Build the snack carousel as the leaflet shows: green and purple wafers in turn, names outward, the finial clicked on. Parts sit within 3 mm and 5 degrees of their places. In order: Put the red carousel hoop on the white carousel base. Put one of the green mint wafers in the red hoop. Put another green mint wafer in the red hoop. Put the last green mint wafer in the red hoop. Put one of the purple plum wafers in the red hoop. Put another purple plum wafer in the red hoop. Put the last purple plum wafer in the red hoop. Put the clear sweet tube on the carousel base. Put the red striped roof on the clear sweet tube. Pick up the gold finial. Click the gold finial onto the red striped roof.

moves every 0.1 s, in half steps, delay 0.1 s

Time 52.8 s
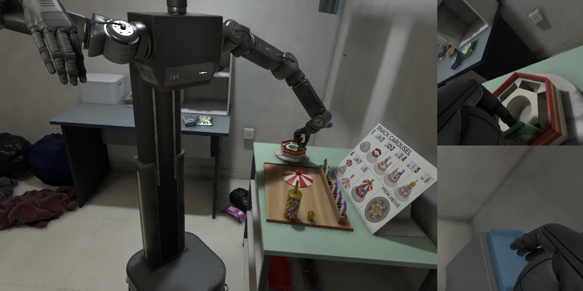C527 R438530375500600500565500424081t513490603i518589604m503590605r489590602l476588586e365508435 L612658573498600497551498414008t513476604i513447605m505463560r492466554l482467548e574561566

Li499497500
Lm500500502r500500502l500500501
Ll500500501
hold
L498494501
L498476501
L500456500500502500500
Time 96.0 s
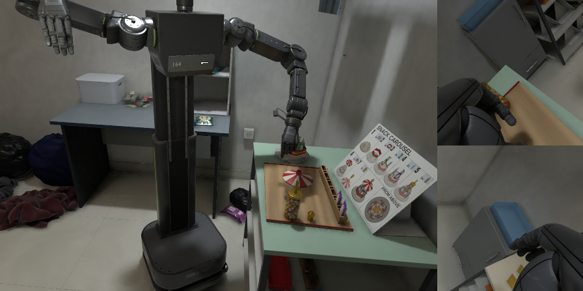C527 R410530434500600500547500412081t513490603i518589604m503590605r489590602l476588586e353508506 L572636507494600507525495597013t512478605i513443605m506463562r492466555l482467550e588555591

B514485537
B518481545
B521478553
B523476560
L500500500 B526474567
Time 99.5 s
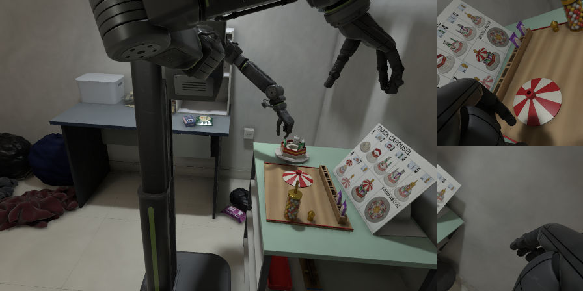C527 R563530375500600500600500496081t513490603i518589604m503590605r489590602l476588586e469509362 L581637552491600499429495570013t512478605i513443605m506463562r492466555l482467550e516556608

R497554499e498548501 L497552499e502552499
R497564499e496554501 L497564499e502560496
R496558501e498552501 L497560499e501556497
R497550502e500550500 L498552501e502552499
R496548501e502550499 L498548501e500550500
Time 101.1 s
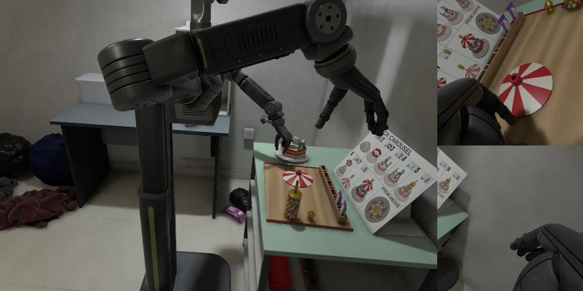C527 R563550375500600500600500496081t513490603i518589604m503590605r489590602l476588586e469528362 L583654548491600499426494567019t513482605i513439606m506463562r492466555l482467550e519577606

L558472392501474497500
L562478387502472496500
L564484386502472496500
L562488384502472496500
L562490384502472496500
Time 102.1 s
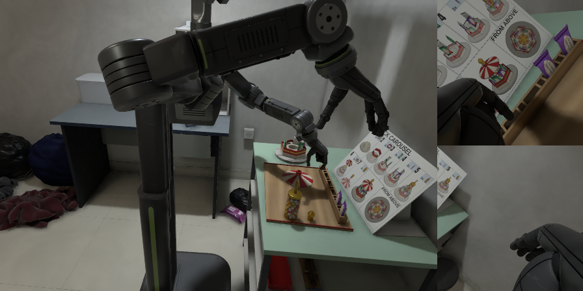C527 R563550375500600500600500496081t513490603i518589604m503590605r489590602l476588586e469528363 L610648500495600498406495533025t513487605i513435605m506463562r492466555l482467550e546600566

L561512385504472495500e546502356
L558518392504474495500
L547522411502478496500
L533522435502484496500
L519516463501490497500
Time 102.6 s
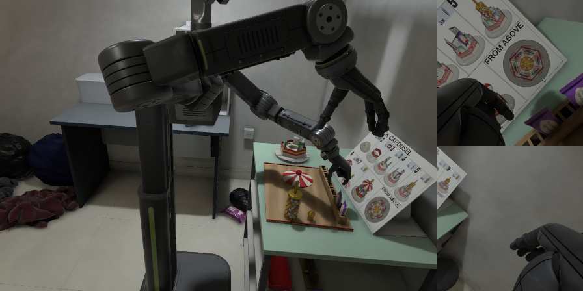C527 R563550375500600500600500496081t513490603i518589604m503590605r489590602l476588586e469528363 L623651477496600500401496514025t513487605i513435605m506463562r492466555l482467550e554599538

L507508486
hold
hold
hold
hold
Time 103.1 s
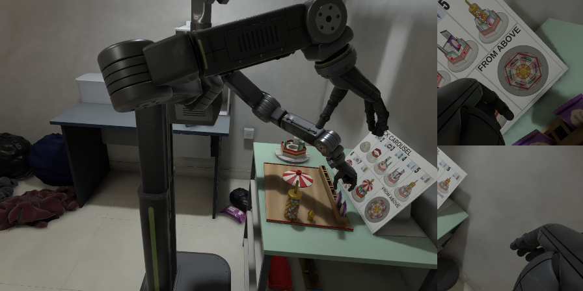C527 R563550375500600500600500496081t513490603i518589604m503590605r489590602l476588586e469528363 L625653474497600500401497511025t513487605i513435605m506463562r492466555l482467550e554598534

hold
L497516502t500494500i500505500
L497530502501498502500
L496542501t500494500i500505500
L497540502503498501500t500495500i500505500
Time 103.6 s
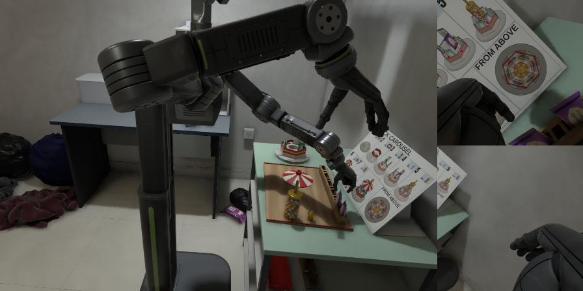C527 R563550375500600500600500496081t513490603i518589604m503590605r489590602l476588586e469528363 L625656473497600500401497510018t513482605i513439605m506463562r492466555l482467550e553599532

L496526501t500496500i500505500
L497512502t500495500i500506500
Lt500495500i500506500
Lt500495500i500506500
Lt500495500i501506500
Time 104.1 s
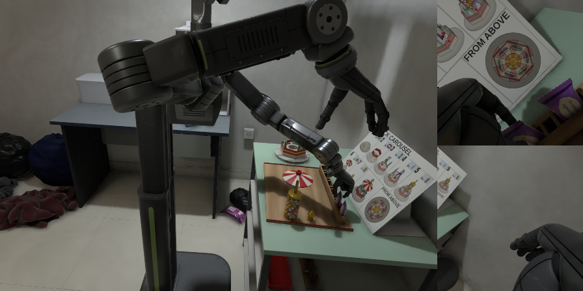C527 R563550375500600500600500496081t513490603i518589604m503590605r489590602l476588586e469528363 L624661473497600502401496510007t513475605i513447606m506463562r492466555l482467550e553600530

Lt500495500i501506500
Lt500498499i500503499
Lt500498499m500500499r500500499
Ll500500499
Lt500497499m500500498
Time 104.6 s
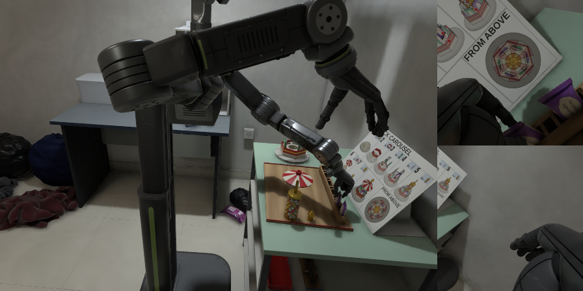C527 R563550375500600500600500496081t513490603i518589604m503590605r489590602l476588586e469528363 L624661473497600502401496510004t513473605i513450606m506463562r492466555l482467550e553600530

Lr500499499
hold
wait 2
L498498504
hold
hold
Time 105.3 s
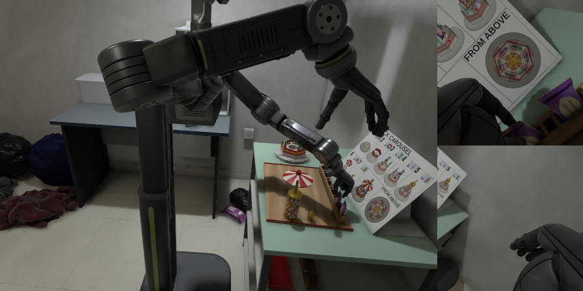C527 R563550375500600500600500496081t513490603i518589604m503590605r489590602l476588586e469528363 L624661474497600502401496510004t513473604i513450606m506463560r492466554l482467549e552600531

hold
L497476502
L498454504
L496434512500502500500
L494424523500506500500
L488420551502516499500e511486579
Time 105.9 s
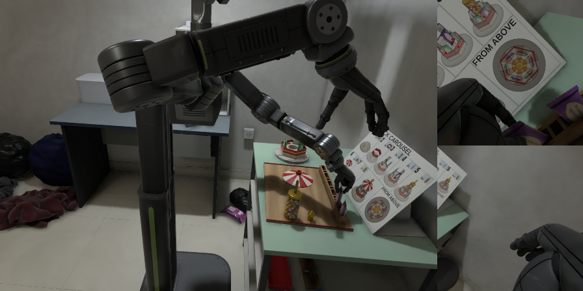C527 R563550375500600500600500496081t513490603i518589604m503590605r489590602l476588586e469528363 L624653474497600502401497510004t513473604i513450606m506463560r492466554l482467549e554599536

L482420581502524499500
L476434609503528501500
L472452624503530501500
L471468630503530501500
L470478633504530499500
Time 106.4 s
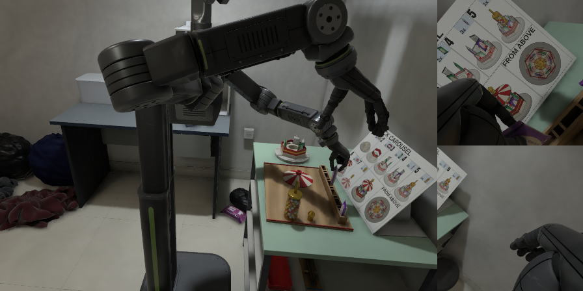C527 R563550375500600500600500496081t513490603i518589604m503590605r489590602l476588586e469528363 L620639494498600504404497528004t513473604i513450606m506463560r492466554l482467549e551596562

L471484634503530501500
L470490635503530501500e451460619
L471492637503530501500
L469494638504530499500
L469494638504530499500
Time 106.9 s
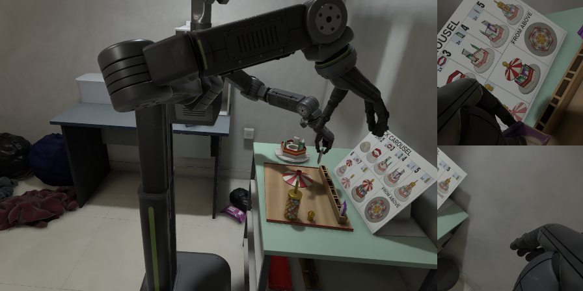C527 R563550375500600500600500496081t513490603i518589604m503590605r489590602l476588586e469528362 L614636522500600507413497548004t513473604i513450606m506463560r492466554l482467549e540588587

L470492635503530501500
L471492637502530499500
L471494637502530499500
L471498637502530499500
L471502634502528499500
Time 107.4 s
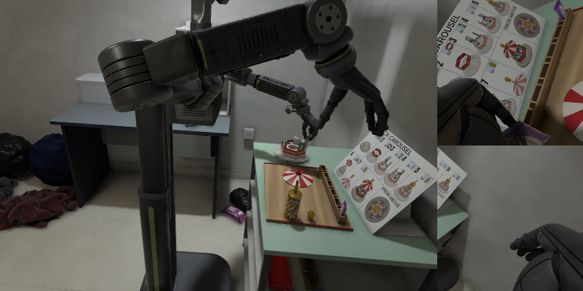C527 R563550375500600500600500496081t513490603i518589604m503590605r489590602l476588586e469528362 L608635551503600509426497567004t513473604i513450606m506463560r492466554l482467549e526577603

L471508634503528498500
L470518633502530496500
L473532629502530496500
L473544619502528496500
L478548596503524498500
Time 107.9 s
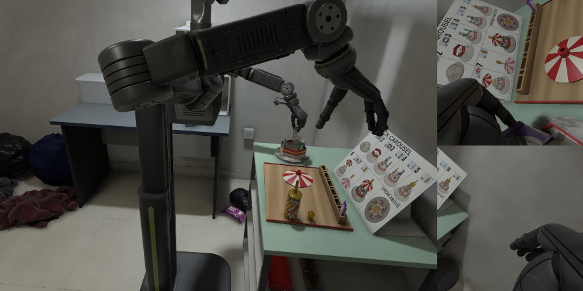C527 R563550375500600500600500496081t513490603i518589604m503590605r489590602l476588586e469528362 L602639580507599509442497581004t513473604i513450606m506463560r492466554l482467549e518572608

L483542569502518499500
L489528538502512499500
hold
hold
hold
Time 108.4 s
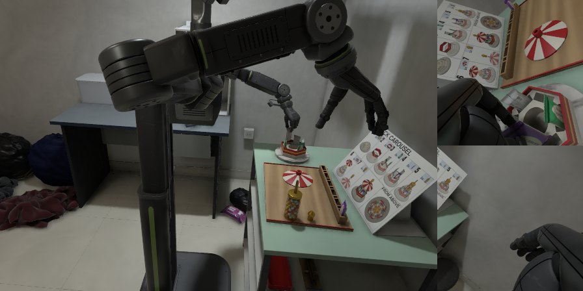C527 R563550375500600500600500496081t513490603i518589604m503590605r489590602l476588586e469528362 L600646592509599509451497587004t513473604i513450606m506463560r492466554l482467549e518575607

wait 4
L499500498
hold
hold
hold
L497510499501500497500
L497520499502500496500
L497524499502500496500
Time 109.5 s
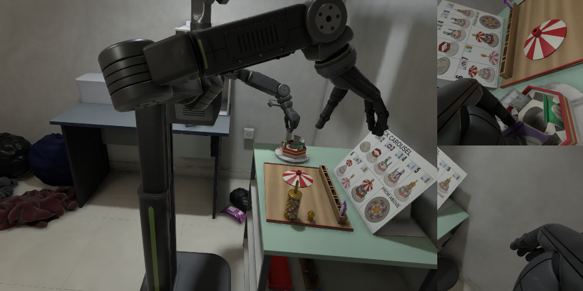C527 R563550375500600500600500496081t513490603i518589604m503590605r489590602l476588586e469528362 L600647591510599509451497587004t513473604i513450606m506463560r492466554l482467549e518575607

L497518499
L495510496
L492504496
L492502496
L494504499
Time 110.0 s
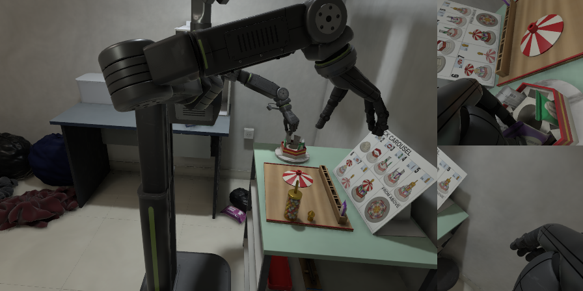C527 R563550375500600500600500496081t513490603i518589604m503590605r489590602l476588586e469528362 L599651591511599510451497587004t513473604i513450606m506463560r492466554l482467549e517576607

L499510503498500504500
L506516506496500508500
L508520509493500512500
L509522511493500514500
L505524511493500512500
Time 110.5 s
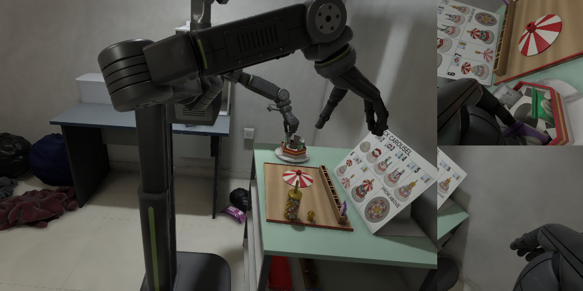C527 R563550375500600500600500496081t513490603i518589604m503590605r489590602l476588586e469528362 L600654592506600507451497587004t513473604i513450606m506463560r492466554l482467549e522580604

L503524508497500509500
L499520503
L498516501e513504491
L498508501500500500500
L498504501
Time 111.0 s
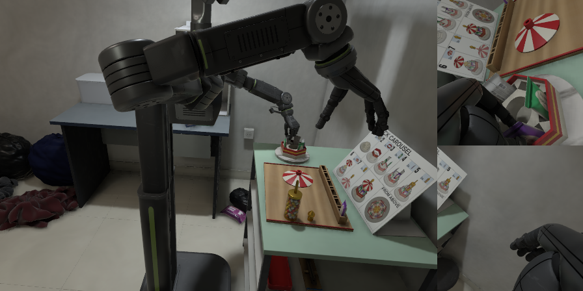C527 R563550375500600500600500496081t513490603i518589604m503590605r489590602l476588586e469528362 L600658593501600504452496587004t513473604i513450606m506463560r492466554l482467549e526583601

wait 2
Lt501498500
Lt500499500i500501500
Lt500501500i500499500
Lt500501500i500498500
Lt500502500i500498500
Lt500503500i500497500
Lt500506500i500494500
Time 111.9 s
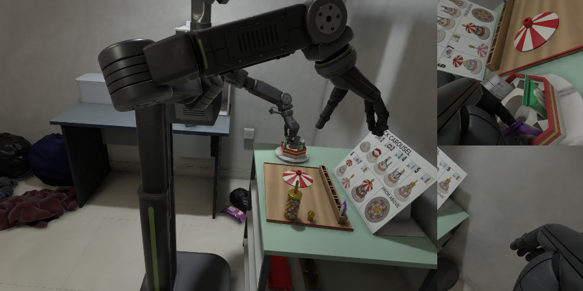C527 R563550375500600500600500496081t513490603i518589604m503590605r489590602l476588586e469528362 L600659593501600504452497587007t513475605i513447606m506463560r492466554l482467549e526583600

Lt500511500i500489500m500500501r500500501l500500501
Lt500510500i500489500
Lm500500502
Lr500501501
hold
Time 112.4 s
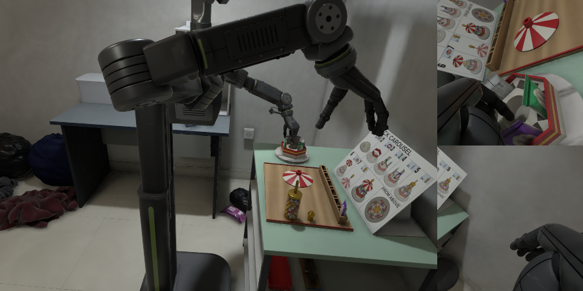C527 R563550375500600500600500496081t513490603i518589604m503590605r489590602l476588586e469528362 L600659593501600504452497587025t513486605i513435606m506463562r492467555l482467550e526583600

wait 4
L497494499
L497478499
L498458497
L502444484500496500500
L504442466498492501500
L510454431498486504500
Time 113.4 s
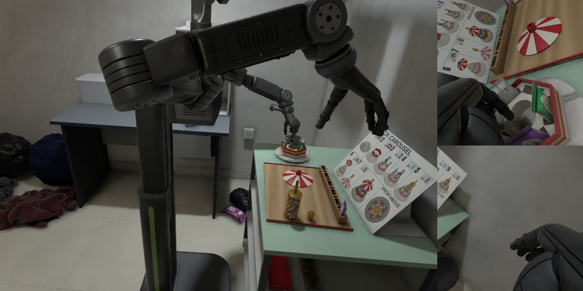C527 R563550375500600500600500496081t513490603i518589604m503590605r489590602l476588586e469528362 L601652591501600505450496587025t513486605i513435606m506463562r492467555l482467550e523578604

L515470399496480505500
L519484377496476505500
L521492369496474505500
L521496369493474504500e530510480
L519498370493472504500
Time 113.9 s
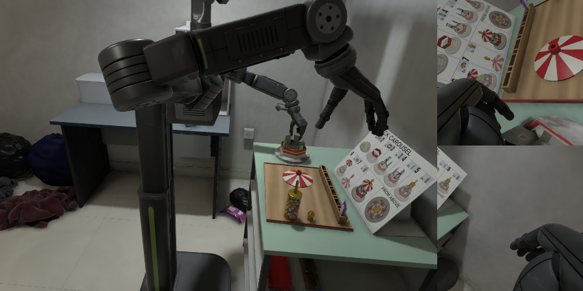C527 R563550375500600500600500496081t513490603i518589604m503590605r489590602l476588586e469528362 L604647569496600503438495578025t513486605i513435606m506463562r492467555l482467550e526579602

L519500370493472504500
L518502368495472503500
L520502367495474503500
L520502367495474503500
L521502369493474504500
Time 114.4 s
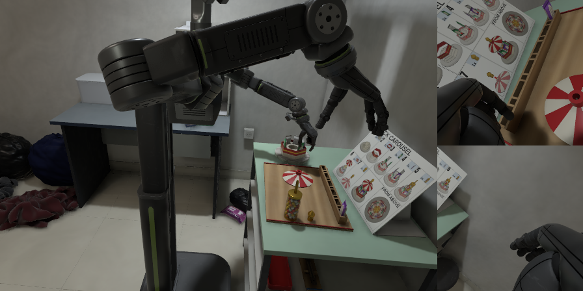C527 R563550375500600500600500496081t513490603i518589604m503590605r489590602l476588586e469528362 L609648540493600498423496564025t513486605i513435606m506463562r492467555l482467550e536585593

L519502370492472503500
L519502370494472502500
L519502370494472502500
L520502371494472502500
L520504371494472502500e542532400
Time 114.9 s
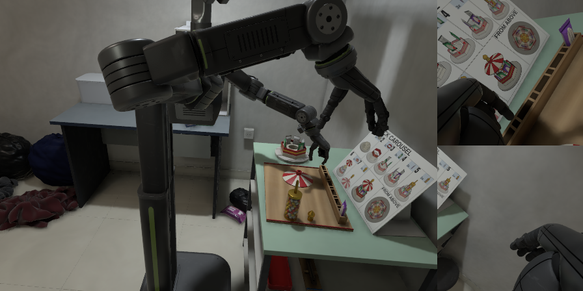C527 R563550375500600500600500496081t513490603i518589604m503590605r489590602l476588586e469528363 L614648511491599492412496547025t513486605i513435606m506463562r492467555l482467550e545594576

L519504372494474502500
L518506371494474502500
L518506371494474502500
L518508371493472500500
L519510372493472500500
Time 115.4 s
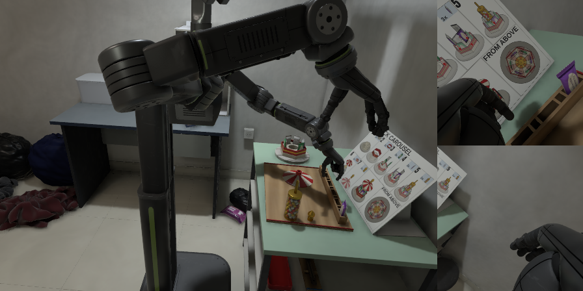C527 R563550375500600500600500496081t513490603i518589604m503590605r489590602l476588586e469528363 L619650482491599486404495529025t513486605i513435606m506463562r492467555l482467550e552599551

L517514378494474499500
L514514397496478501500e510486381
L509512422497484499500e509478408
L505506456497490499500e508480447
hold
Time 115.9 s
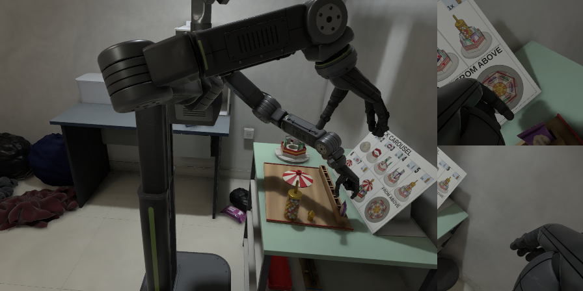C527 R563550375500600500600500496081t513490603i518589604m503590605r489590602l476588586e469528363 L623653459493598481401495513025t513486605i513435606m506463562r492467555l482467550e554597528

hold
hold
hold
hold
hold
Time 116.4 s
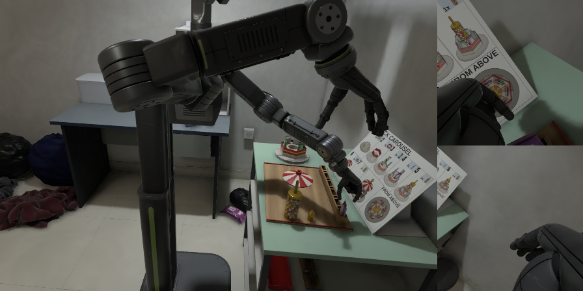C527 R563550375500600500600500496081t513490603i518589604m503590605r489590602l476588586e469528363 L623653458493598480401496512025t513486605i513435606m506463562r492467555l482467550e555596528

L499516503t500494500i500505500
L498532504e506492487
L498542504499500503500t500494500i500505500e505488482
L499540506t500495500i500506500e507486481
L501526504t500495500i500506500e504490485
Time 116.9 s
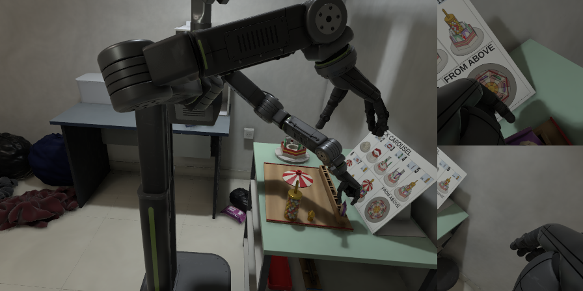C527 R563550375500600500600500496081t513490603i518589604m503590605r489590602l476588586e469528363 L623659458492598480401495512016t513480605i513440606m506463562r492467555l482467550e555595525

Lt500495500i500506500
Lt500495500i500506500
Lt500495500i500506500
L497498502t500495500i501506500
Lt500495500i501507500
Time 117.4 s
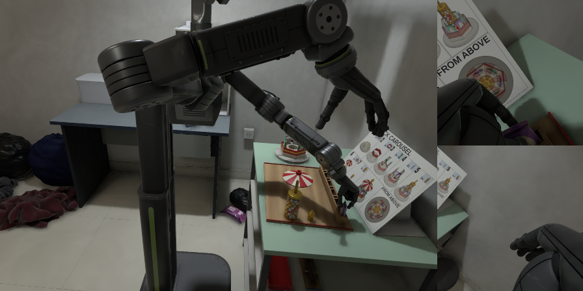C527 R563550375500600500600500496081t513490603i518589604m503590605r489590602l476588586e469528363 L623661458492598480401494512005t513473605i513449606m506463562r492467555l482467550e556594525

Lt500497499i501504499
Lm500500499r500500499
Li500503498l501500499
Li500502499m500500498r499499498
hold
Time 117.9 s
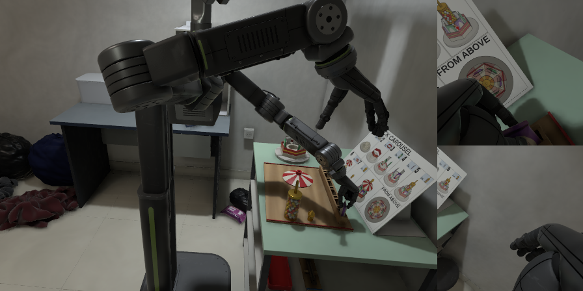C527 R563550375500600500600500496081t513490603i518589604m503590605r489590602l476588586e469528363 L623661458492598480401494512004t513473605i513451606m506463561r492466554l482467549e556594525

hold
hold
L498498504
hold
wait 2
L497476502
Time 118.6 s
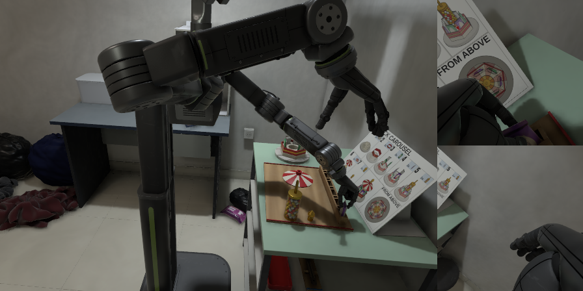C527 R563550375500600500600500496081t513490603i518589604m503590605r489590602l476588586e469528363 L623661458492598480401494512004t513473605i513450606m506463560r491466553l482467549e556595525

L496456505e518480524
L496436512500496500500e524474539
L493430526500492500500
L486428555497484499500
L480434585497474499500
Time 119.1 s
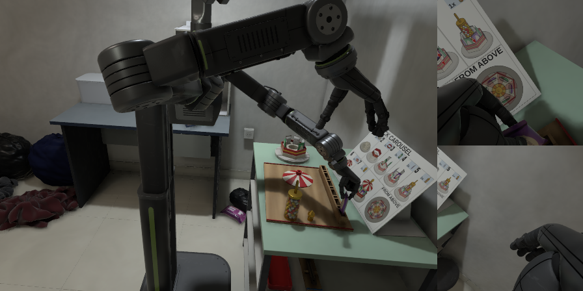C527 R563550375500600500600500496081t513490603i518589604m503590605r489590602l476588586e469528363 L622649462494598479400495507004t513473605i513450606m506463560r491466553l482467549e559591535

L474446613496468501500
L471462627496464501500e483502615
L472476631497464499500e474502613
L470484633497464499500e467500606
L469490631497464499500e459502601
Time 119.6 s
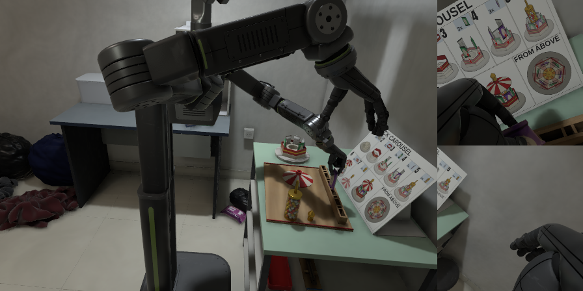C527 R563550375500600500600500496081t513490603i518589604m503590605r489590602l476588586e469528363 L617641487500597476402496482004t513473605i513450606m506463560r491466553l482467549e555592560

L470490633497464499500e454498598
L470494633497464499500e451496593
L471494634496464498500e449490589
L470494633498464497500e447486586
L470494633499464498500e444480583
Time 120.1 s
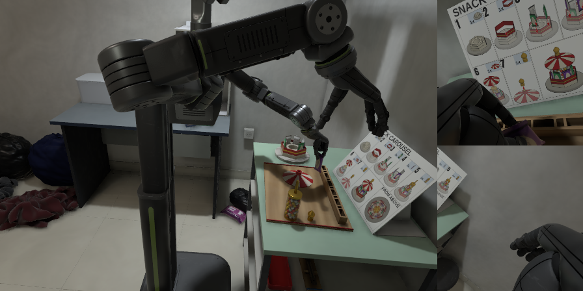C527 R563550375500600500600500496081t513490603i518589604m503590605r489590602l476588586e469528362 L611639515509596474410497457004t513473605i513450606m506463560r491466553l482467549e544591581

L470494633499464498500
L470494633499464498500
L470496633498464497500
L470500633498464497500
L470506633498464497500e442460558
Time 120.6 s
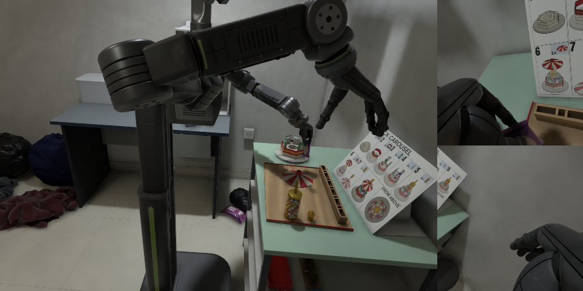C527 R563550375500600500600500496081t513490603i518589604m503590605r489590602l476588586e469528362 L605638544518595476425497434004t513473605i513450606m506463560r491466553l482467549e530585596

L471512630499464498500
L471522627501464497500
L471532620501466497500
L477536599501472497500
L483532572501478497500
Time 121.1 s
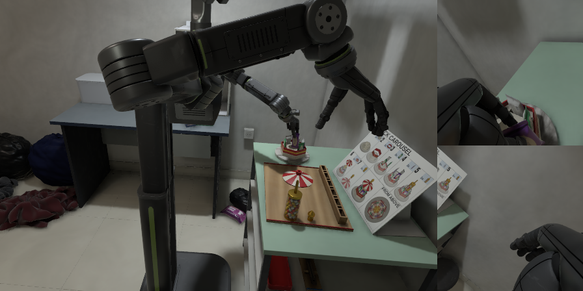C527 R563550375500600500600500496081t513490603i518589604m503590605r489590602l476588586e469528362 L600644570525595481444498417004t513473605i513450606m506463560r491466553l482467549e519578605

L490520540
L495510518
L497502507500498500500
hold
hold
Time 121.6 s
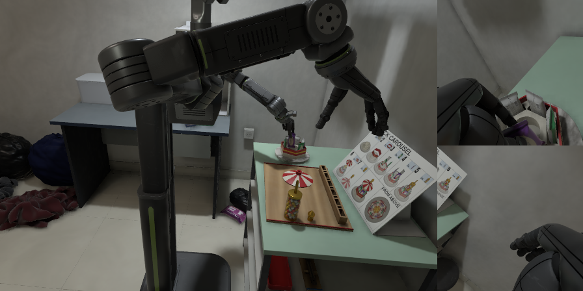C527 R563550375500600500600500496081t513490603i518589604m503590605r489590602l476588586e469528362 L599646576527595482449498414004t513473605i513450606m506463560r491466553l482467549e518578606

hold
hold
L499500498
hold
L499500498
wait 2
L500510500498498501500
L502520499497496502500
